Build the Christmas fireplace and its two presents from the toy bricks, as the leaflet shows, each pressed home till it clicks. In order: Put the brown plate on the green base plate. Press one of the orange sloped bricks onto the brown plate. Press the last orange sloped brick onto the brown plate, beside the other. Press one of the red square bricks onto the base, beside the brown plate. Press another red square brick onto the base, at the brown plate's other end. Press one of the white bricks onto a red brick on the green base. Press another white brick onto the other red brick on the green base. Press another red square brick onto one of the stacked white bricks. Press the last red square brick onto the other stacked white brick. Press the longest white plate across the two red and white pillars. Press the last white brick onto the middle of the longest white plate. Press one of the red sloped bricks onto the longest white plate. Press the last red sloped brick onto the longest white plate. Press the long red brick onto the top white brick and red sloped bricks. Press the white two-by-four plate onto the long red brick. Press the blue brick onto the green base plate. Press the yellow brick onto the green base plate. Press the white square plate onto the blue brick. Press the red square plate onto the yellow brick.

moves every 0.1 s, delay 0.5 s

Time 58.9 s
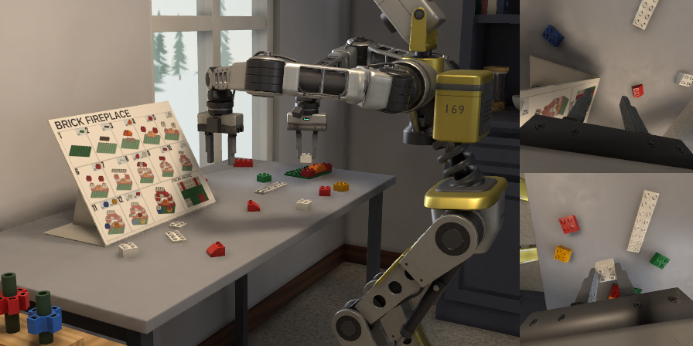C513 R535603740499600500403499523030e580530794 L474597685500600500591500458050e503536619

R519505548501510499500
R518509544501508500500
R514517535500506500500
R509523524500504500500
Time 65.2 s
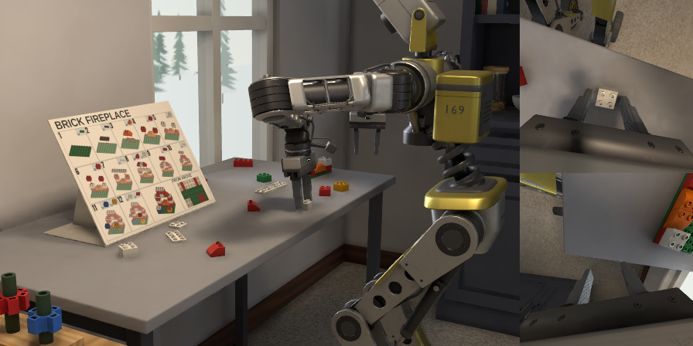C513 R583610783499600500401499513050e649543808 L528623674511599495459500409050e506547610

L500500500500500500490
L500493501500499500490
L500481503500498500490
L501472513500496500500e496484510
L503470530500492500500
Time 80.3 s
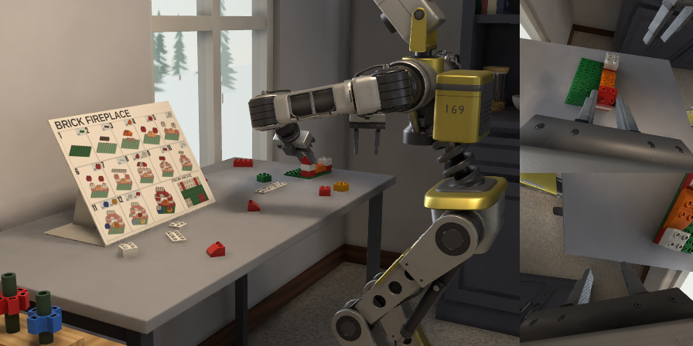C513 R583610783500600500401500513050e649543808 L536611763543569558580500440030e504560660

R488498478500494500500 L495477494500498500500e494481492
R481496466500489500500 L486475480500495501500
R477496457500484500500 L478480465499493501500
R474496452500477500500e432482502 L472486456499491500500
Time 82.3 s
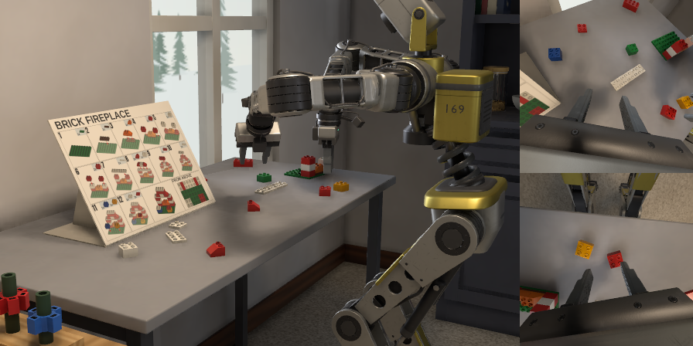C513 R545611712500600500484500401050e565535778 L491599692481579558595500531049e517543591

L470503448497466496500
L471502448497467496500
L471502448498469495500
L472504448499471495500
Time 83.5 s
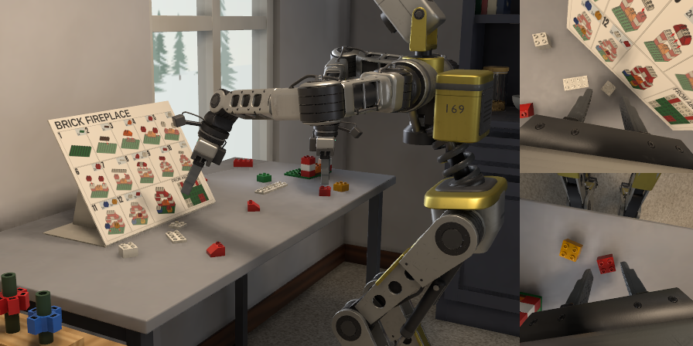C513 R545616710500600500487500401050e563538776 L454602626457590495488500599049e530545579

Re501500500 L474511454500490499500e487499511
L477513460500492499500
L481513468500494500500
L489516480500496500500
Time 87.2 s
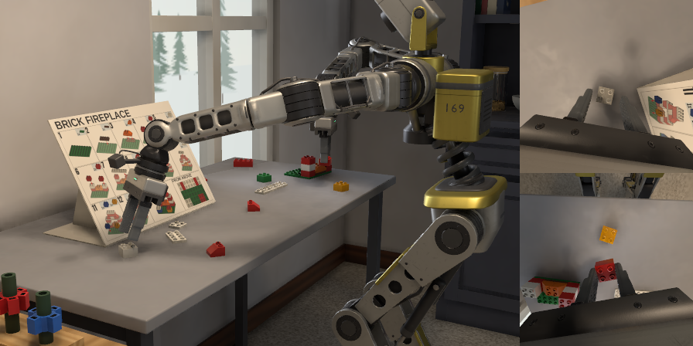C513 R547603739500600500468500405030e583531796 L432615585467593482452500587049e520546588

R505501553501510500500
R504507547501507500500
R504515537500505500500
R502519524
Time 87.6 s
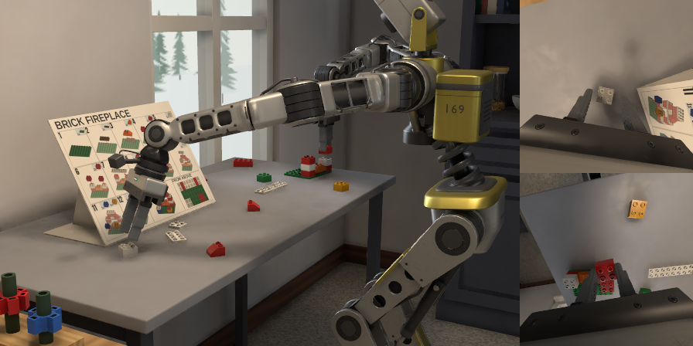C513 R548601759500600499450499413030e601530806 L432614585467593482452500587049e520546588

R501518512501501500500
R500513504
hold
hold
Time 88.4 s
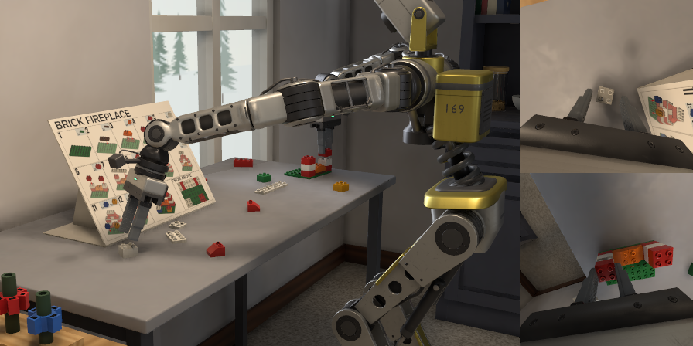C513 R550609782500600500440500420030e614536810 L432615585467593482452500587049e520546588

R501503500
R500503499499501500500
R500503500
R500504500500500500500
R500506500
R500511500
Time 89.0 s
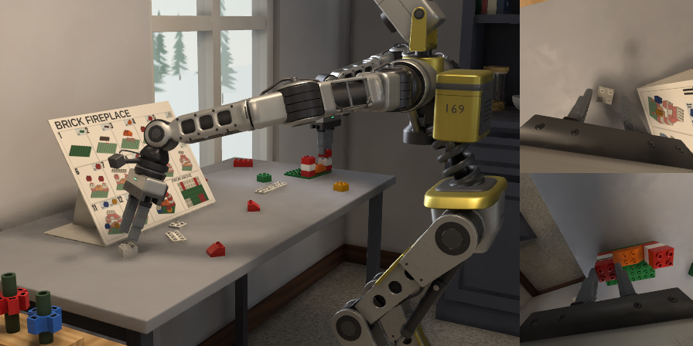C513 R550610782500600500440500420030e614536810 L432615585467593482452500587049e520546588

hold
R500504500
R500503500
R500502500
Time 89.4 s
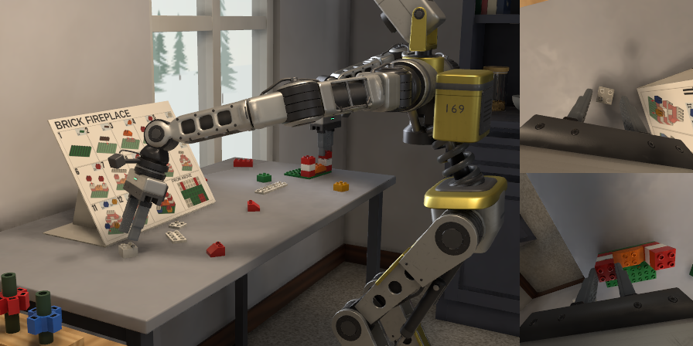C513 R550611782500600500440500420030e614537810 L432615584467593482452500587049e520546588

hold
hold
R500502500500500500520
hold
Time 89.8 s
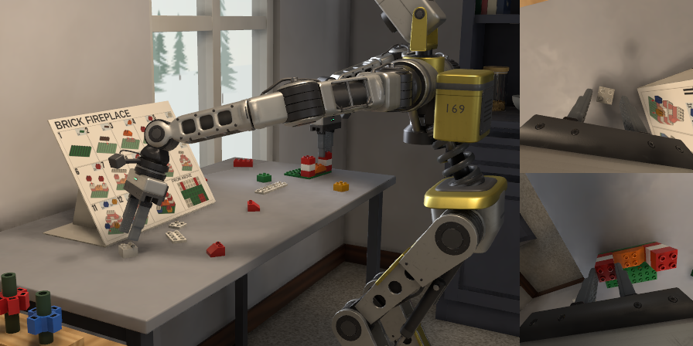C513 R550611782500600500440500420030e614537810 L432615584467593482452500587049e520546588

hold
hold
R500493500
R499482499500502500500e501491499
R493474491500505500500e493487497
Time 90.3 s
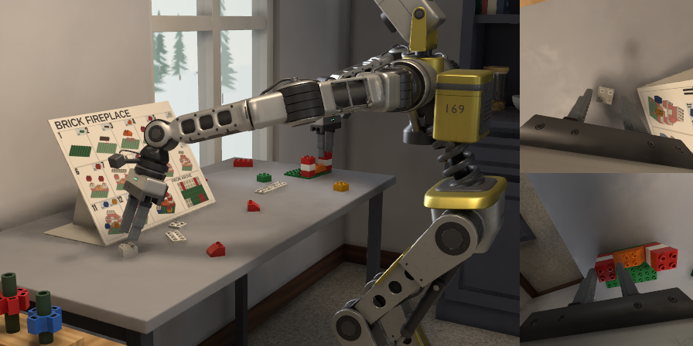C513 R550612782500600500440500420050e614537810 L432615585467593482452500587049e520546588

R483472478500510500500e478484493
R474478467500516500500
R469488461500523500500
R467496458500530500500
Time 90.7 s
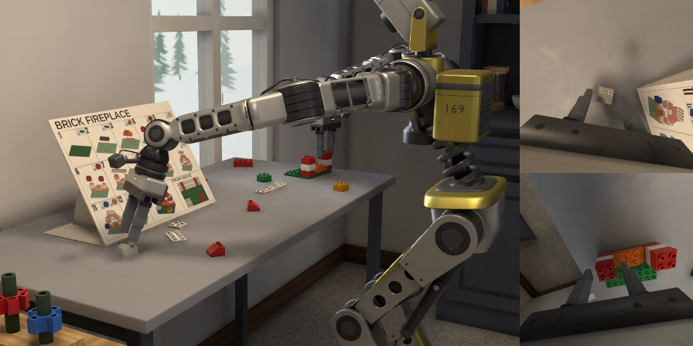C513 R550608782500600500439500421050e614536810 L432615585467593482452500587049e520546588

R467500458500536500500
R468502459499540500500e456494474
R469504461499542501500
R469506462500542501500
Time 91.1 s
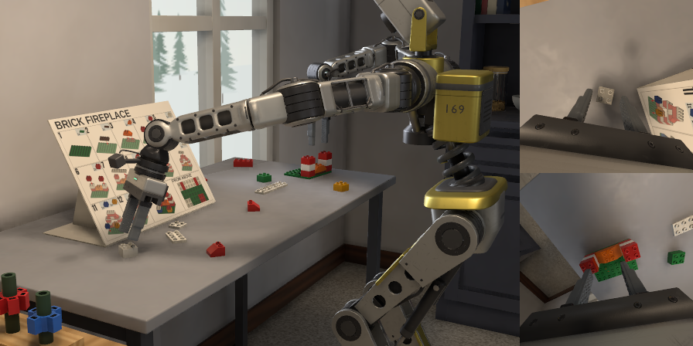C513 R541599769500600500423500437050e601530806 L432615584467593482451500587049e520546588

R468509460500540500500
R468512459500536500500
R468515460500530501500
R472519465500522501500
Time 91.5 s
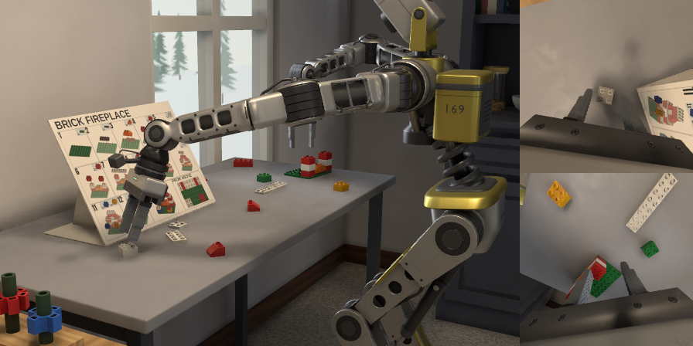C513 R527600751500600500401500488050e582528795 L432614585467593482452500587049e520546588

R479523473500515501500
R486523483500509500500
R493520493500505500500
R498514498
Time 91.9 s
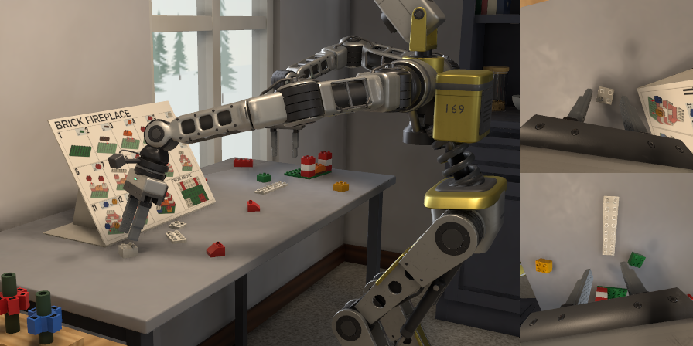C513 R514605734500600500408500540050e566531779 L432615585467593482452500587049e520546588

R500506500500501501500
hold
hold
hold
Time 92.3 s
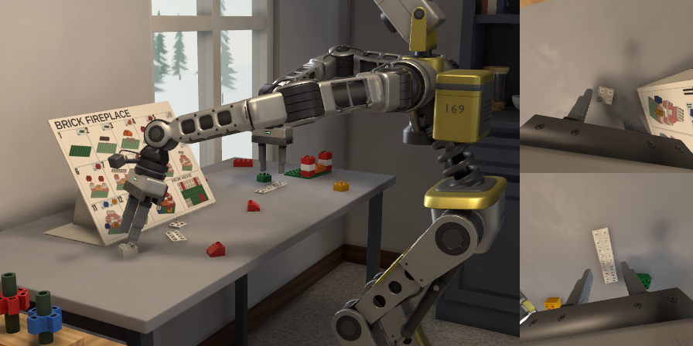C513 R507614726501600500416501554050e560538770 L432615585467593482452500587049e520546588

R500509500
R500517500
R500520500
R500516501
R500511500
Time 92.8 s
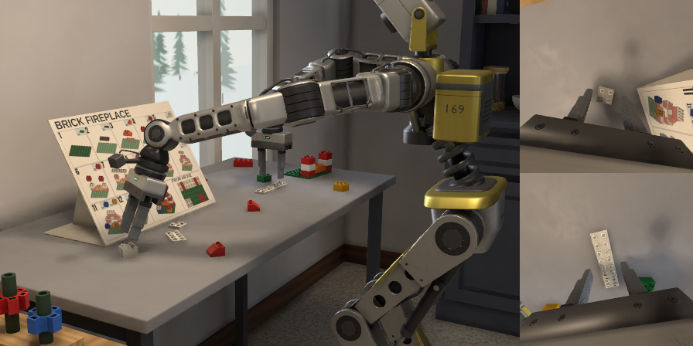C513 R507616726500600500416500555050e560538770 L432615585467593482452500587049e520546588

R500506500
R500503500
Re499497498
hold
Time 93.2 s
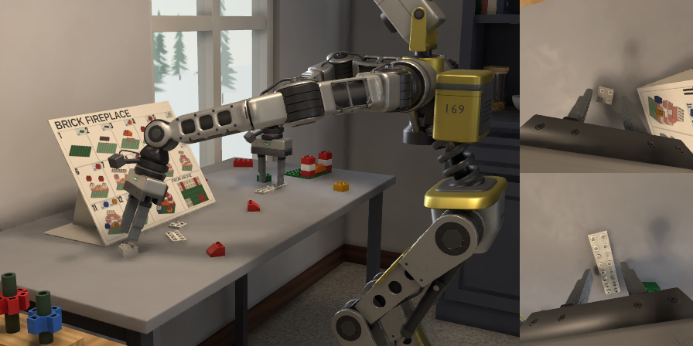C513 R507622726500600500416500555050e559543769 L432615585467593482452500587049e520546588

hold
R500499500500500500460
R500499500500500500460
R500500500500500500469
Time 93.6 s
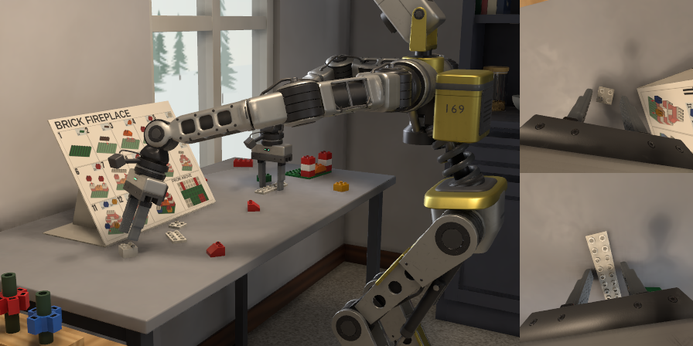C513 R507625726500600500416500555050e559543768 L432615585467593482452500587049e520546588

hold
R500498500
R501487501
R503475504
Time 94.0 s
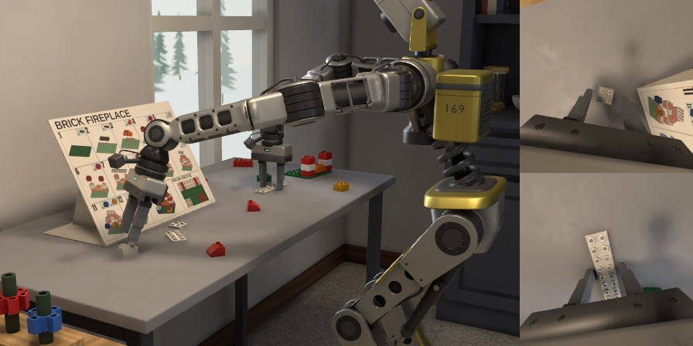C513 R507624726500600500416500555031e559542768 L432615585467593482452500587049e520546588

R510468513500501500500
R518466523
R525469531499501500500
R529474536500502499500
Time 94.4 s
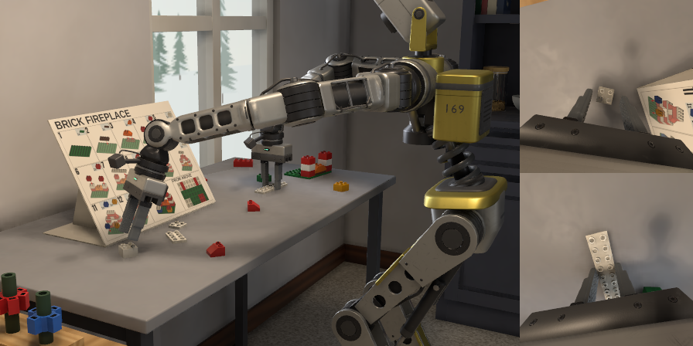C513 R507622726500600500416500554031e559541769 L432615585467593482452500587049e520546588

R531479539500502499500
R531482540500502499500
R532486541500503500500
R533489542500503500500e542491528
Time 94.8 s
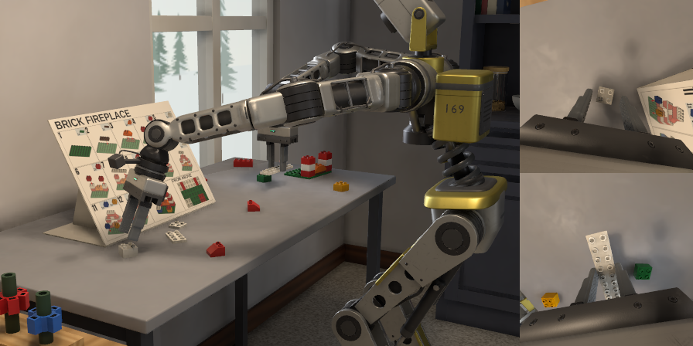C513 R514609735499600500417499555031e567532780 L432615585467593482452500587049e520546588

R533493542500502499500
R531497540
R526507533500501499500
R520515525
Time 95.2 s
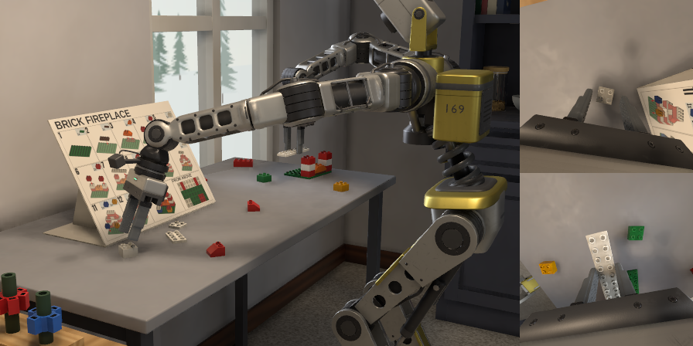C513 R527601752499600500419499558031e582526795 L432615585467593482452500587049e520546588

R511519514
R504516506
R500509501501500500500
R500503500
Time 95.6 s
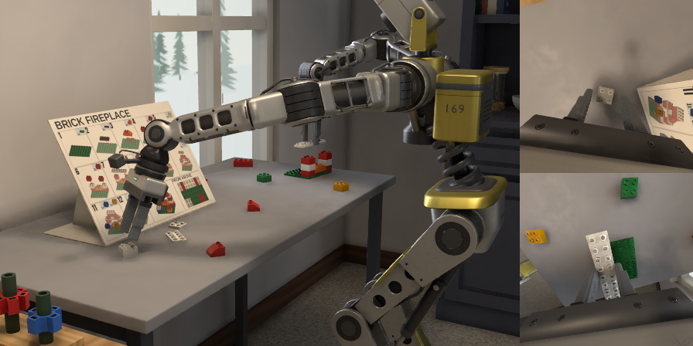C513 R540600768500600499420500560031e600526804 L432615585467593482452500587049e520546588

hold
R500500500
hold
R500502500
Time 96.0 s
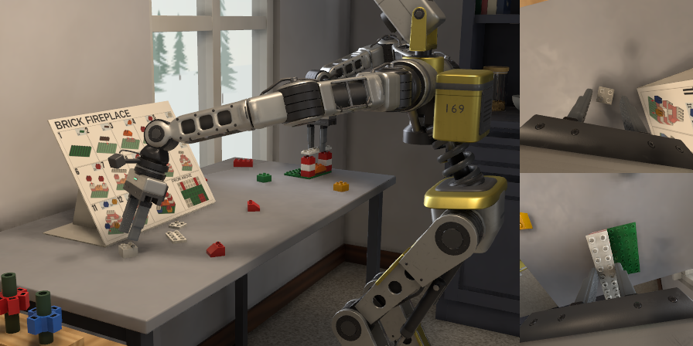C513 R543606772500600500420500561031e603530806 L432615585467593482452500587049e520546588

R501503500
R501503500
R501503500
R500504500
R500505500
R500509500
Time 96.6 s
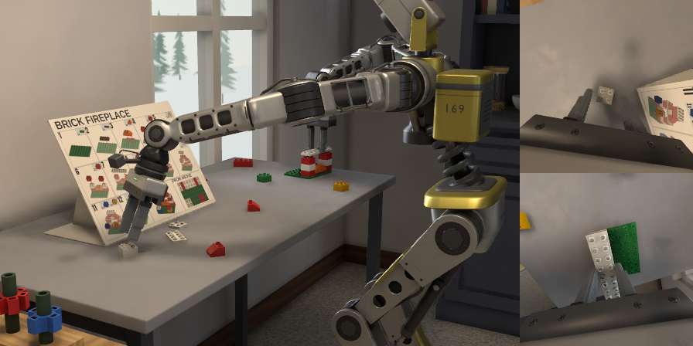C513 R543607772500600500420500561031e602530806 L432615585467593482452500587049e520546588

R500514500
R500516500
R500514500
R500508500e498500499
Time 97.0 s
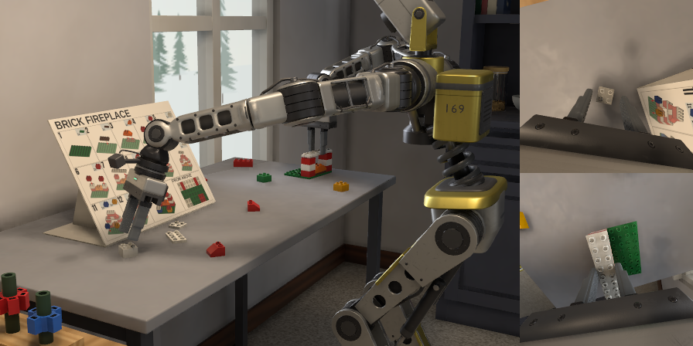C513 R543608772500600500420500561031e602530806 L432614584467593482452500587049e520546588

R500503500
R500501500
hold
hold
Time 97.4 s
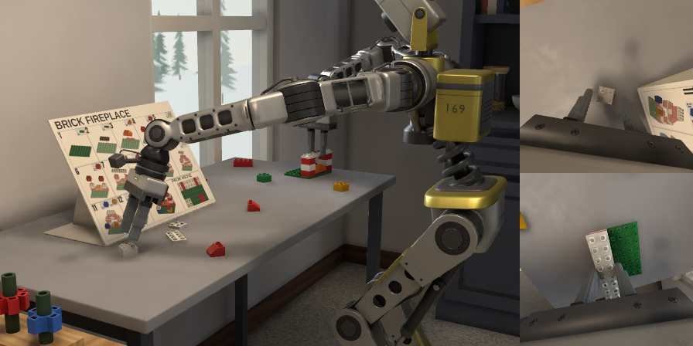C513 R543609772500600501420499561031e602531806 L433614584467593482452500587049e520546588

hold
R500501500500500500519
hold
hold
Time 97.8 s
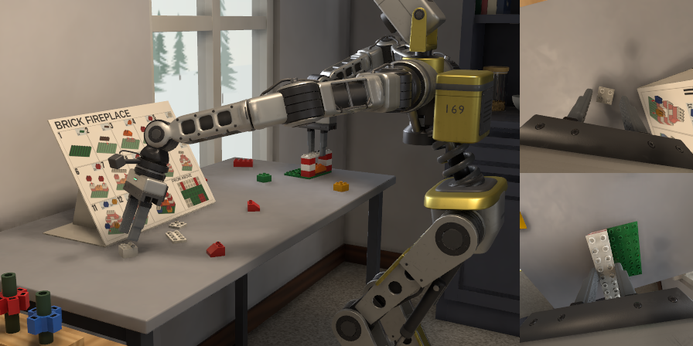C513 R543609772500600500420500561031e602530806 L432615584467593482452500587049e520547588

hold
R500494500
R500483501500501500500
R500476509499505501500
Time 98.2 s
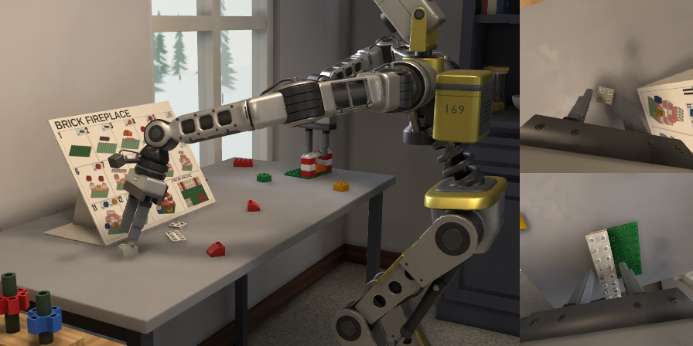C513 R543609772500600501420499561050e602530806 L432615585467593482452500587049e520546588

R501476522498511501500
R501484535497519503500
R501497542496527505500
R500507544495532507500e529509507
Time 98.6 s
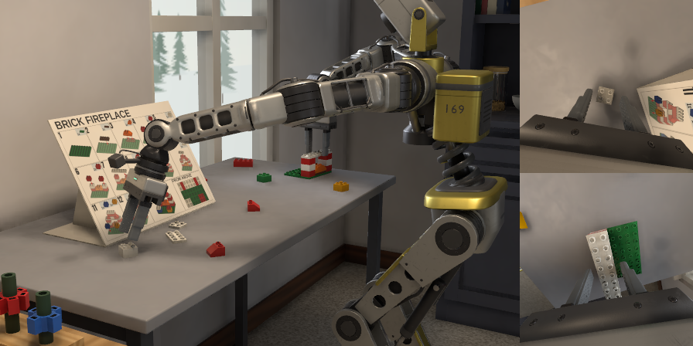C513 R543606772500600500421500561050e603529806 L432615585467593482452500587049e520546588

R500512543496535508500e525509505
R499513542497535508500
R500515543498532507500
R501515541499525506500
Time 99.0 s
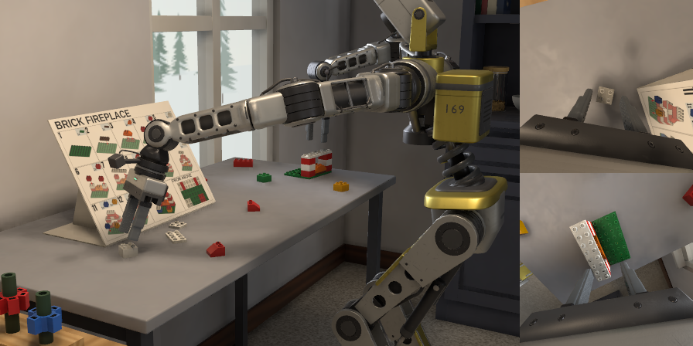C513 R543599785495600497440500580050e613529809 L432615585467593482452500587049e520546588

R501513536500517504500
R500509528501510503500
R500507520501506502500
R500504512
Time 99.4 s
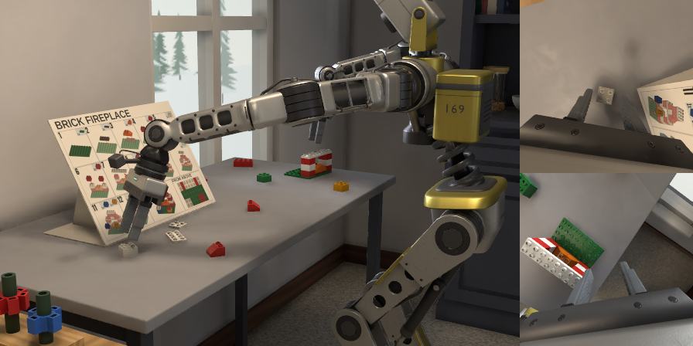C513 R543605804482598497485500599050e622534811 L432615585467593482452500587049e520546588

R501502505500501500500
hold
R500500499
hold
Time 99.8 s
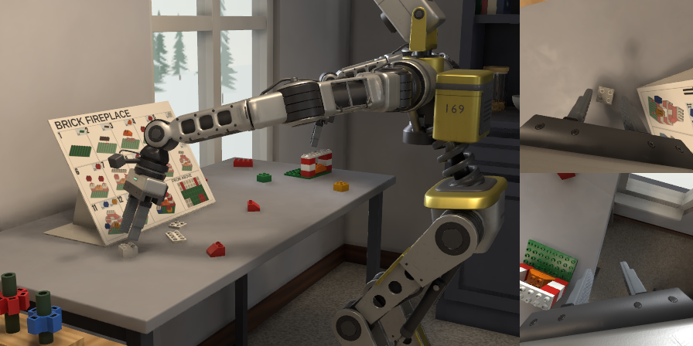C513 R543609816477597501504500600050e625537811 L432615585467593482452500587049e520546588

hold
L500508500
L500515499
L500518499500499500500
L500515500
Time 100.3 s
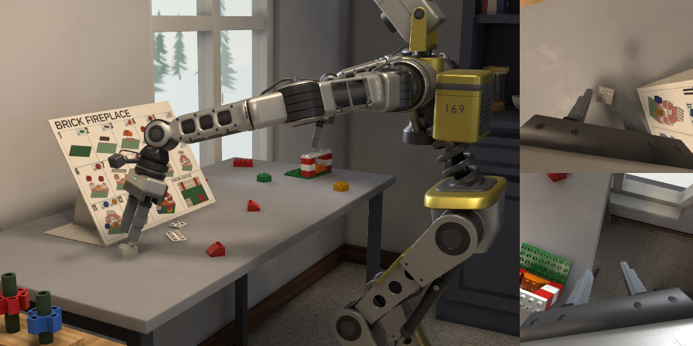C513 R543610817477597501505500600050e625537811 L432615585467593482452500587049e520546588

L500510501
L500506500
hold
hold
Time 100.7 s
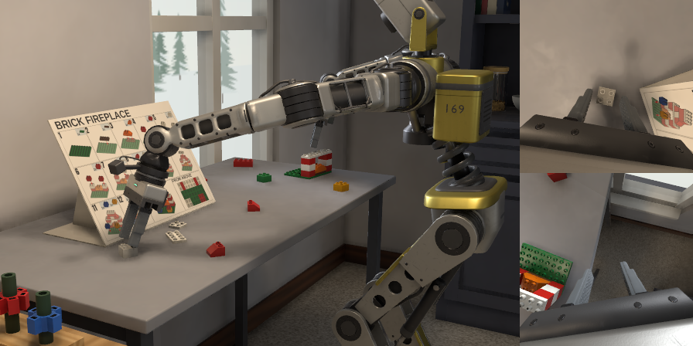C513 R543610817477597501505500600050e625537811 L432620584468593481451500587049e519548589

hold
L500500500500500500460
L500500500500500500460
L500500500500500500460
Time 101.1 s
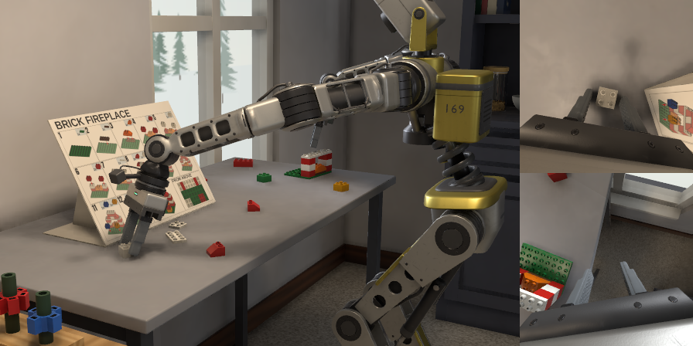C513 R543610817477597501505500600050e625537811 L432623584467593481451500587049e518549590

L500500500500500500490
L501494502500501500490
L503482505500502500490
L509474515500503500500
L517475530500506500500
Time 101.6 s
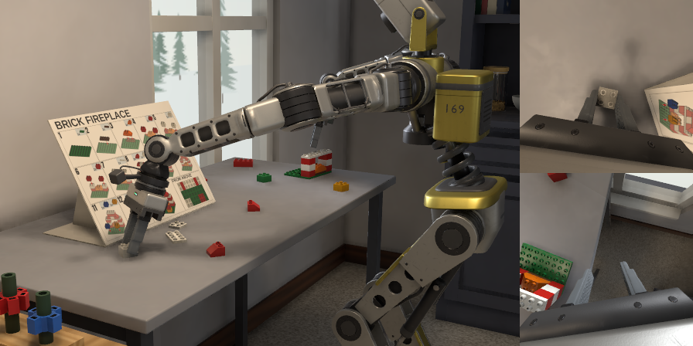C513 R543610817477597501505500600050e625537811 L432623584467593481451500587030e518549590

L523480541500508500500
L527484546500509500500
L528487548501510499500
L528489549501512499500
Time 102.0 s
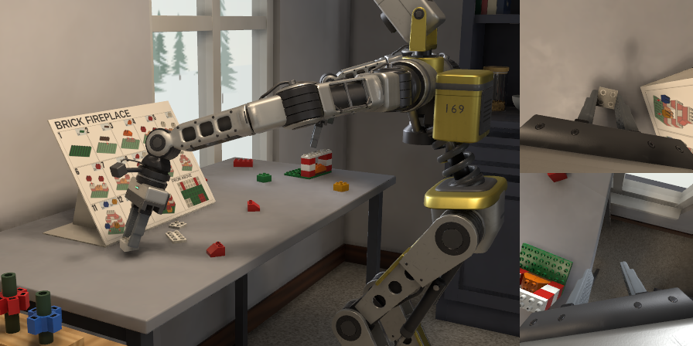C513 R543610817477597501505500600050e625537811 L434616587467593482453500588030e521547587

L528491549500514499500
L528492550500515500500
L528493550500517500500
Re500500499 L529493549500520500500e497495502
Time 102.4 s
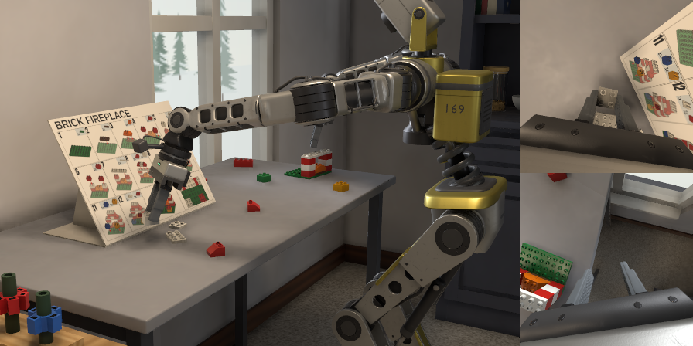C513 R543610817477597501505500600050e625537811 L444609606465593487465500594030e527545581

L529493550501522499500
L528493551501524499500
L529495551500526499500
L529495551500528500500
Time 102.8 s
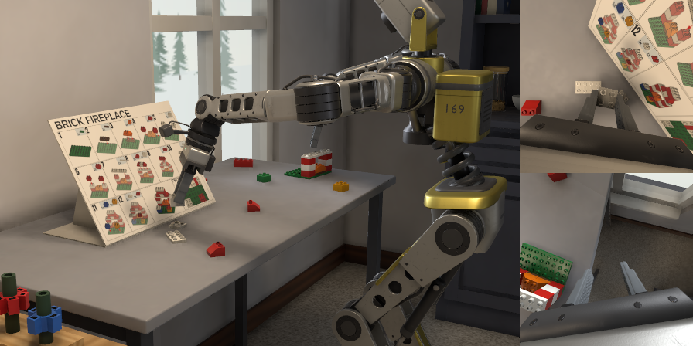C513 R543610817477597501505500600050e625537811 L456605627462592494487500599030e528545581

L530494551500529500500
L530494550500530500500e486493515
L530495550501532499500
L530495551501533499500
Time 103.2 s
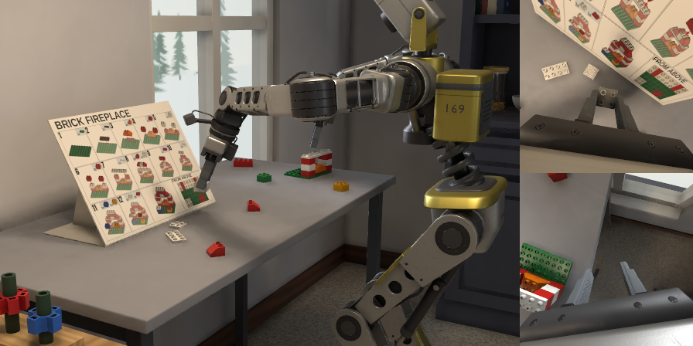C513 R543610817477597501505500600050e625537811 L468602649463593508522500598030e525543583

L531496551500532500500
L531495550500532500500
L532495549501532500500
L532496549501532500500e481493538
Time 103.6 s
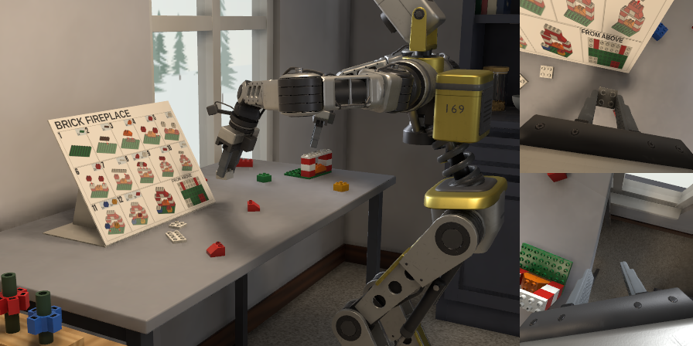C513 R543610817477597501505500600050e625537811 L481600671470593523562500579030e519541590

L531496549500530500500
L531496549500529500500
L531497548500527499500
L531497548501525500500
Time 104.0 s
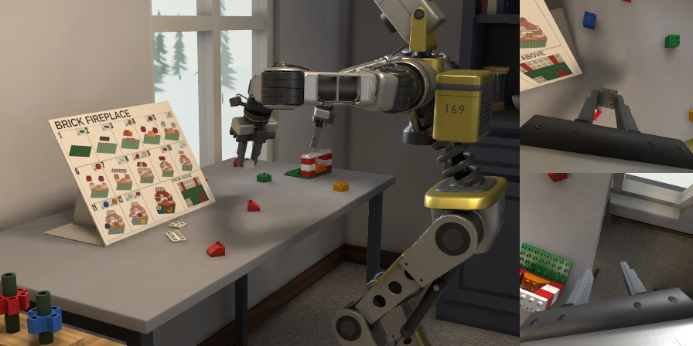C513 R543610817477597501505500600050e625537811 L494598692484593534591500541030e510539602

L531497548501523500500e493499550
L531497547500521500500e497498553
L530497547500519500500e501499554
L530499547501517500500e505503554
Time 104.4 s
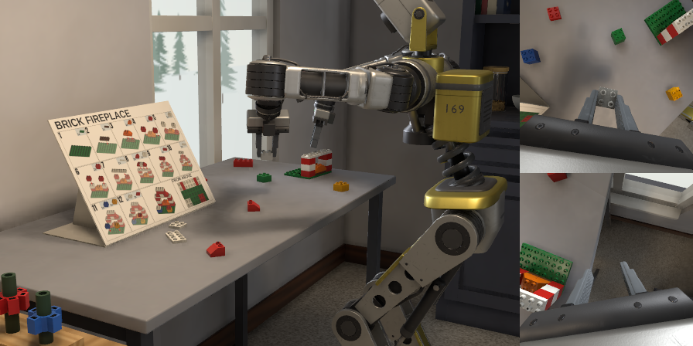C513 R543610817477597501505500600050e625537811 L507596713501593537600500499030e502537622

L530500548501515500500e509504553
L530500547500513500500
L530501547500511500500
L529504547501509500500
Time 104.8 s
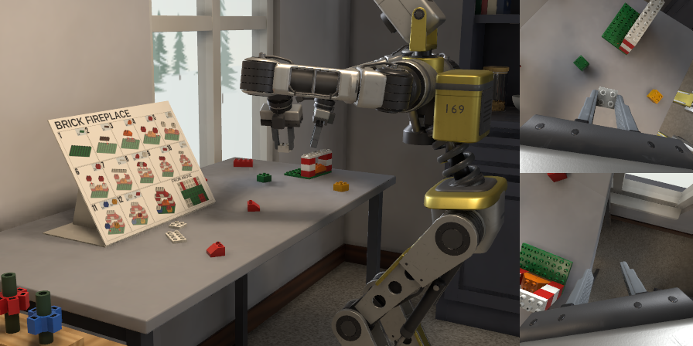C513 R543610817477597501505500600050e625537811 L520595734512593535595500467030e500537644

L526507544501508500500
L523510537501506500500
L516513527501505500500
L508515515
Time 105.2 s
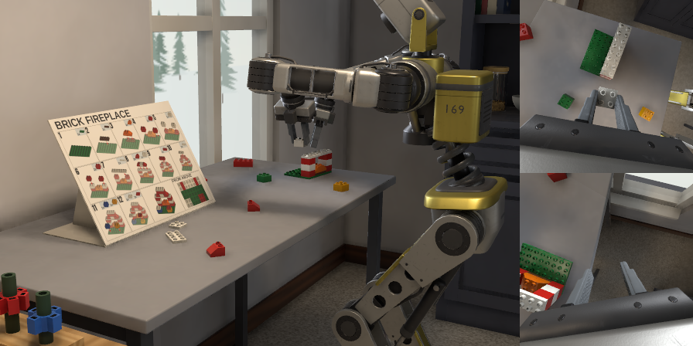C513 R543610817477597501505500600050e625537811 L532595755519593531586499449030e505539667

L503512506500501500500
L501506501
hold
hold
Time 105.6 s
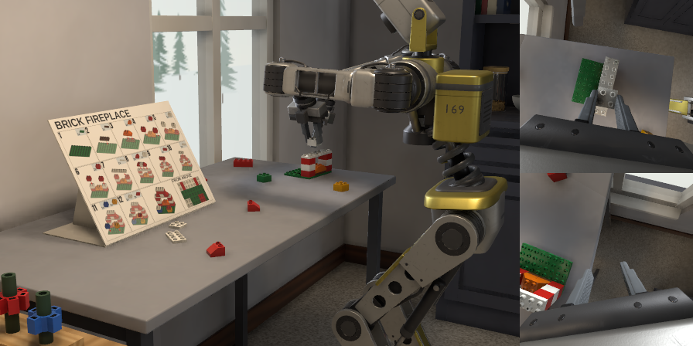C513 R543610817477597501505500600050e625537811 L542599771523593530580500440030e514543684

L499501500
L499503500
L500504499
L500503499
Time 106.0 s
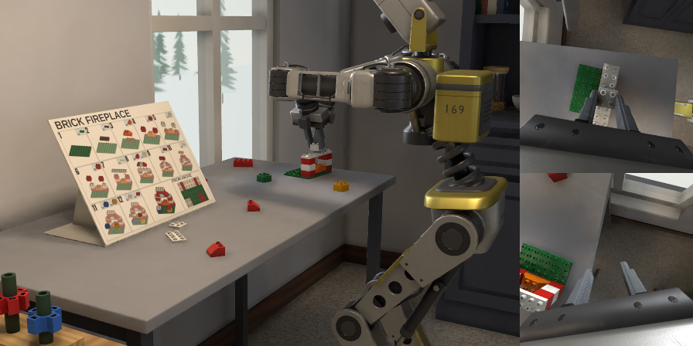C513 R543610817477597501505500600050e625537811 L543603772523593530580500440030e516545685

L500503500
L500504500
L500508500
L500511501
L500507500
